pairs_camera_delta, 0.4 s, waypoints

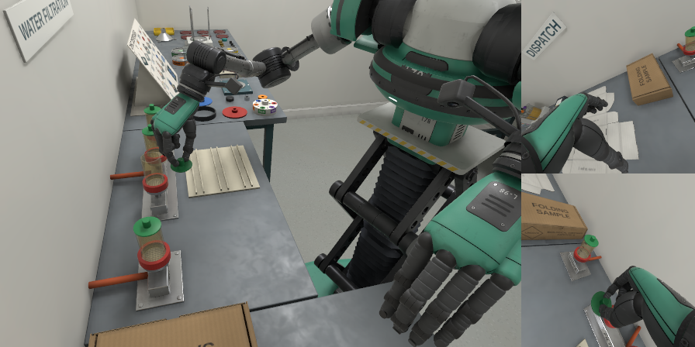R -177 -32 707, -3 80 60, -67 43 -61, 3, tips 15 33 124, 16 59 125, 7 44 68, -10 41 61, -22 40 55. L 180 120 348, -4 80 59, 82 -31 48, 96, tips 15 12 123, 21 -106 124, 4 -106 125, -13 -107 122, -28 -104 102. Camera 585, 3 -80 -60

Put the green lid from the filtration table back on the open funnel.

R: position x=-69 y=-41 z=+16 rotation rx=+0.0 ry=+0.4 rz=+0.3 grip=-3 thumb thumb_x=+0 thumb_y=+2 thumb_z=+0 index index_x=+0 index_y=-2 index_z=+0 middle middle_x=+0 middle_y=+0 middle_z=+1 ring ring_x=+0 ring_y=+0 ring_z=+0 little little_x=+1 little_y=+0 little_z=+0 | L: position x=+0 y=+0 z=+0
